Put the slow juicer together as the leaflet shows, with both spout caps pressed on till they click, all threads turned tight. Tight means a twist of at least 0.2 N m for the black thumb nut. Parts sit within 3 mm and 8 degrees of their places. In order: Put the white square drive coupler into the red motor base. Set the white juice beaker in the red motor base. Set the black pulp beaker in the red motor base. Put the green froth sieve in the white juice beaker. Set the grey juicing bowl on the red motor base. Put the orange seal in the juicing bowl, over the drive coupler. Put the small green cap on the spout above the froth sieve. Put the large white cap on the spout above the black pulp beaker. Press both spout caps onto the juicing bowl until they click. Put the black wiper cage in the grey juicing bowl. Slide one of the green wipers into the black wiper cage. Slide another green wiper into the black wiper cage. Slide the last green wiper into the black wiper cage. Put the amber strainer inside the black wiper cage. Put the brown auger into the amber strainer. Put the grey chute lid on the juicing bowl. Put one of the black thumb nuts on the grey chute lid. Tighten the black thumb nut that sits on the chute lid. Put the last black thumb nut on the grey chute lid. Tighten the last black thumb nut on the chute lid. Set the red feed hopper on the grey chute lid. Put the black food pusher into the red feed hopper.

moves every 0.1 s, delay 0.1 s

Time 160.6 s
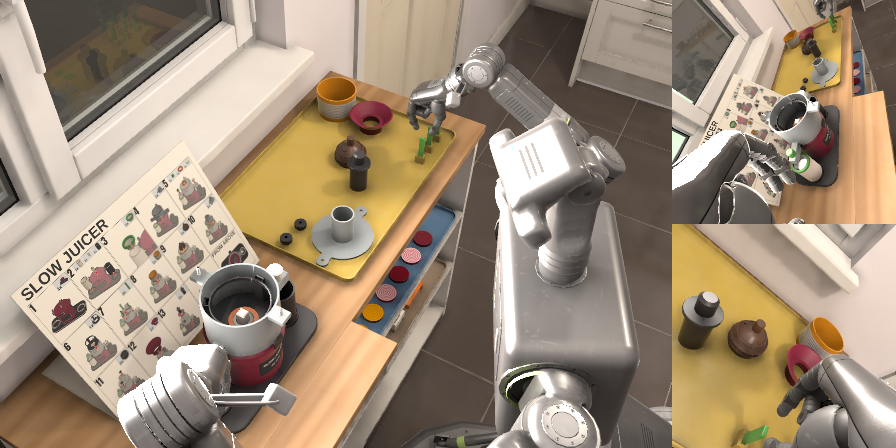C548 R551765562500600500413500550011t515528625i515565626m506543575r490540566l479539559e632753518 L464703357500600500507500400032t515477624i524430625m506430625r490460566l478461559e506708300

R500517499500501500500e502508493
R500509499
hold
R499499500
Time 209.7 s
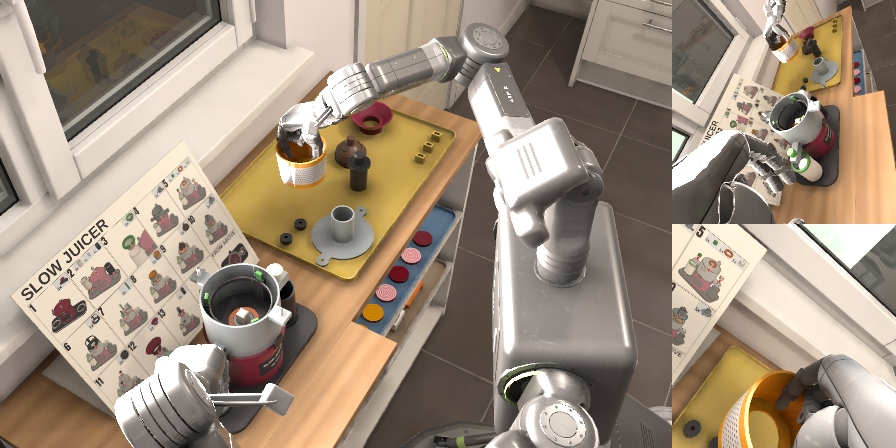C548 R484738507500600501416499554023t515518624i519571625m507543574r490540566l478539560e569703542 L464703357500600500507500400032t515477624i524430625m506430625r490460566l478461559e506709300

R488485445500494500500
R488485445500494500500e462474478
R488485445500494500500e463474475
R489485445499493500500e464477472
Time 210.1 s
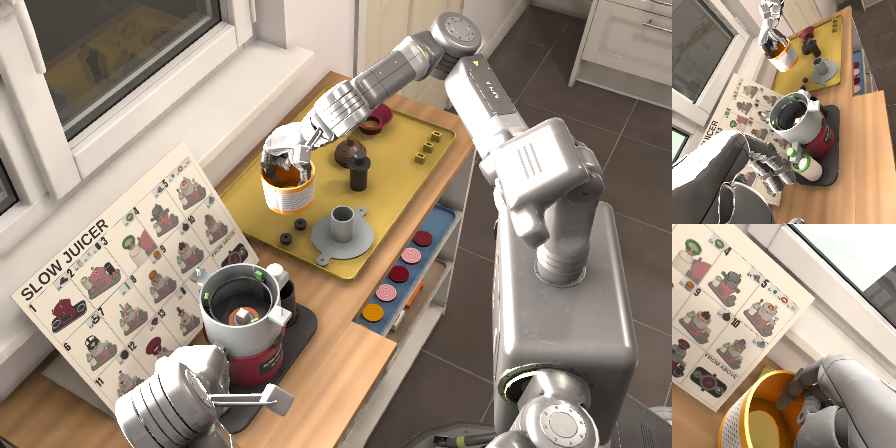C548 R479732485500600501411500546023t515518624i519571625m507543574r490540566l478539560e553693535 L464703356500600500507500400032t515477624i524430625m506430625r490460566l478461559e506709300

R489485444499493500500e464479469
R488484445499494500500e466479466
R488485446500494500500e468480464
R488485445500493501500e470482462
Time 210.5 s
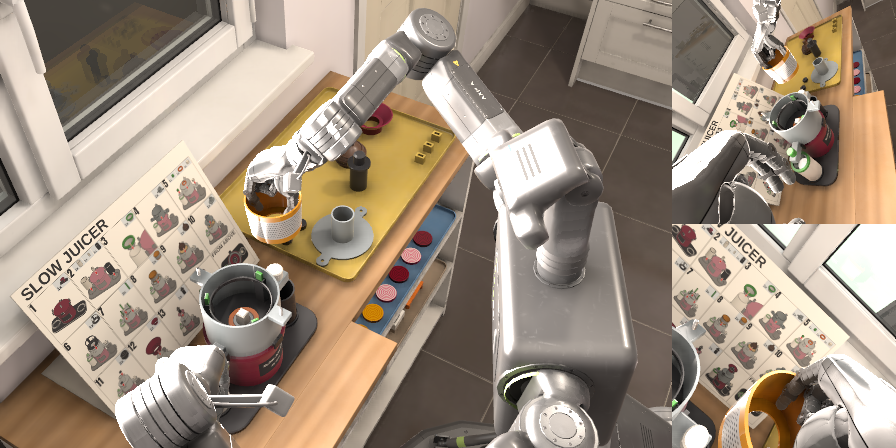C548 R473726462501600501408500538024t515518624i519571625m507543574r490540566l478539560e539683522 L464703356500600500507500400032t515477624i524430625m506430625r490460566l478461559e505709300

R488487445500492501500
R487492447499492500500
R483501452499494500500
R481511459
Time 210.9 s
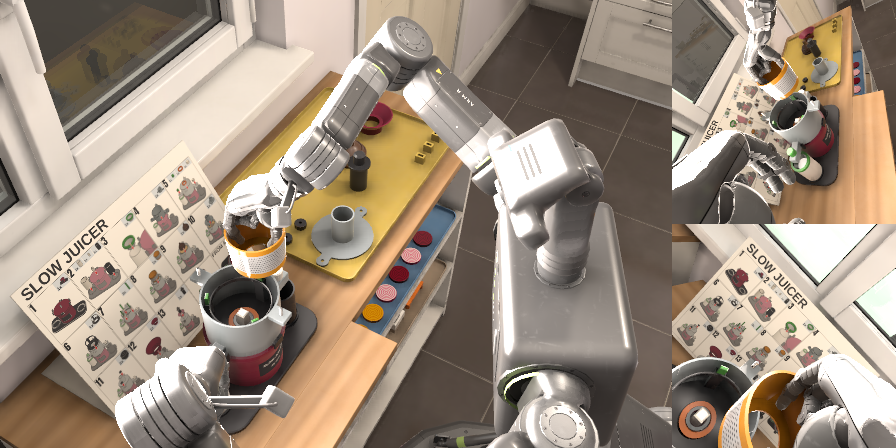C548 R467722440501600501404501528024t515518624i519571625m507543574r490540566l478539560e527677507 L464703356500600501507501400032t515477624i524430625m506430625r490460566l478461559e506709300

R484515471500498501500e482503473
R490513483
R495506494
hold
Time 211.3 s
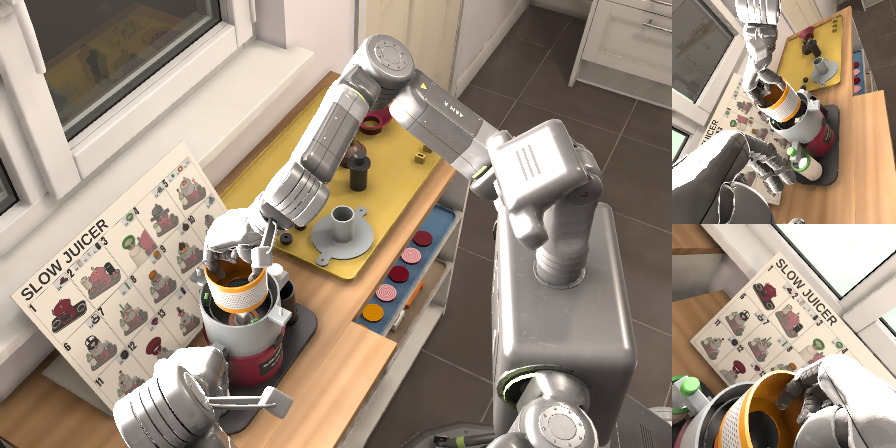C548 R461728428500600501403500526024t515518624i519571625m507543574r490540566l478539560e519678495 L464703356500600501507501400032t515477624i524430625m506430625r490460566l478461559e506709300

R501499501
hold
hold
hold
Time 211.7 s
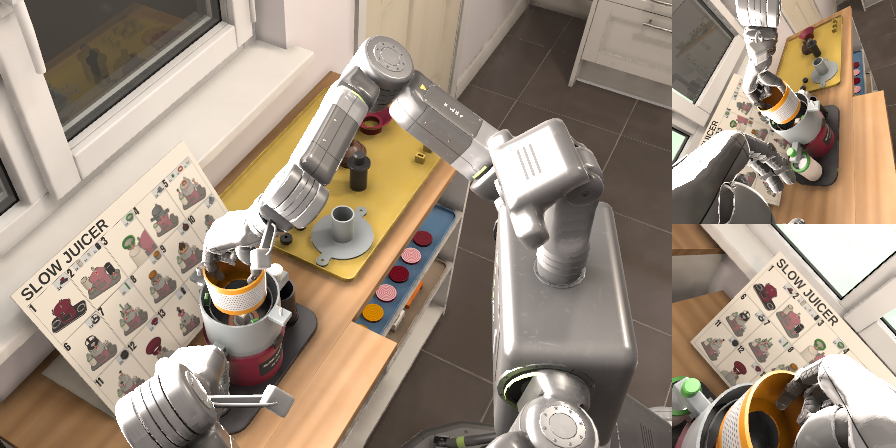C548 R461728428500600501403500526024t515518624i519571625m507543574r490540566l478539560e518679494 L464703356500600501507501400032t515477624i524430625m506430625r490460566l478461559e506709300

hold
R502499503
hold
hold
hold
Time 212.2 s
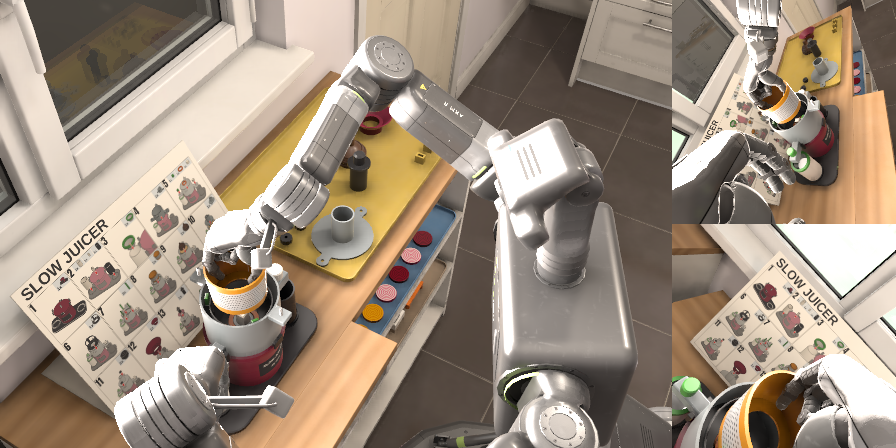C548 R461729429500600501403500526024t515518624i519571625m507543574r490540566l478539560e519679495 L464703356500600501507501400032t515477624i524430625m506430625r490460566l478461559e506709300

R502499502500500502500
R502501502501500503500
R502507502
R502516501
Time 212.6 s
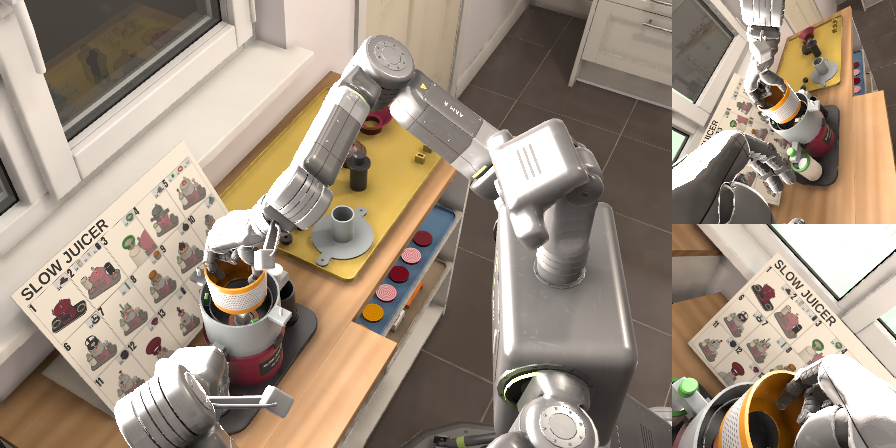C548 R461729429497600502403497526024t515518624i519571625m507543574r490540566l478539560e519679495 L464703356500600501507501400032t515477624i524430625m506430625r490460566l478461559e506709300

R501524501
R501529501
R501529501e494512500
R502526501e495511501
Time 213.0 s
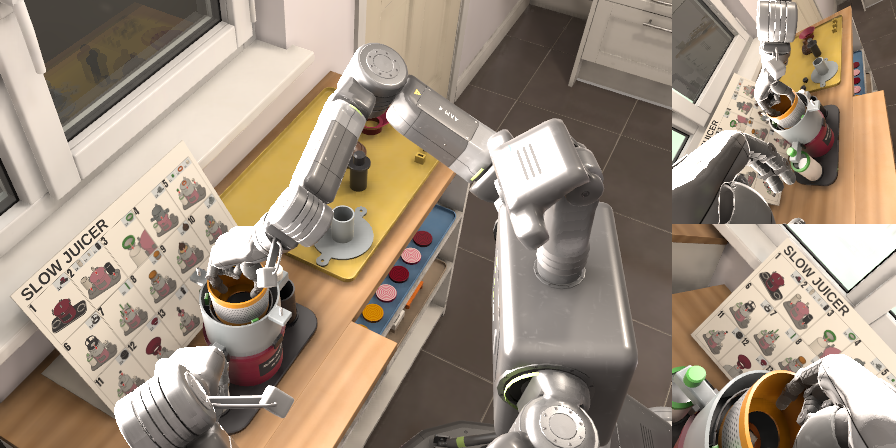C548 R461740429498600502403497526024t515518624i519571625m507543574r490540566l478539560e517683496 L464703356500600501507501400032t515477624i524430625m506430625r490460566l478461559e506709300

R502518501e496507498
R501511501
R501505501
hold
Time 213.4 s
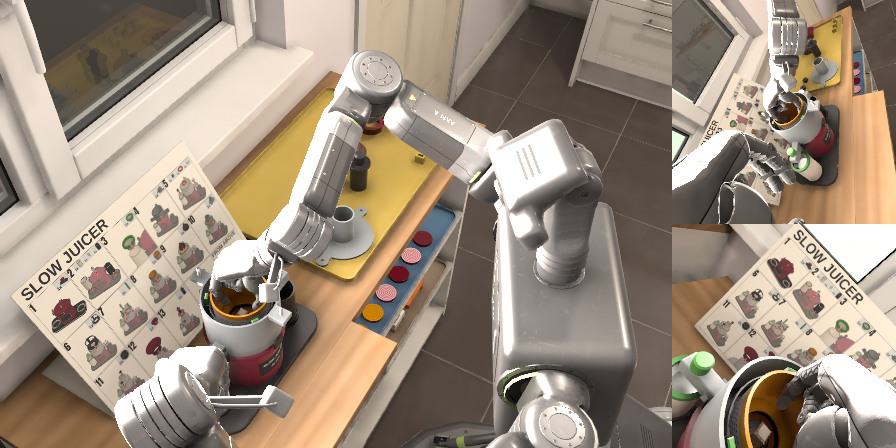C548 R461747429498600502403497526024t515518624i519571625m507543574r490540566l478539560e515686496 L464703356500600501507501400032t515477624i524430625m506430625r490460566l478461559e506709300

hold
hold
R501501500500500501500
R501504500
R501505500
